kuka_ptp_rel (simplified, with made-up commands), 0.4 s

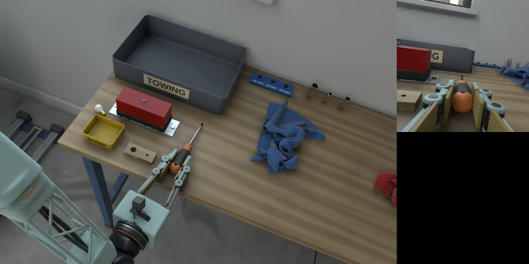R joints 5 80 73 87 86 27, 954 260 21, 8 99 -8, 100 -8 0, 31. Torso joints 167. Camera 1084 -180 825, -12 57 -81, 92 37 12

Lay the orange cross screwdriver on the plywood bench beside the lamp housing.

PTP_REL {A1 -0.02, A2 -0.14, A3 0.12, A4 -0.12, A5 -0.37, A6 0.07}
GRIP(71.5)
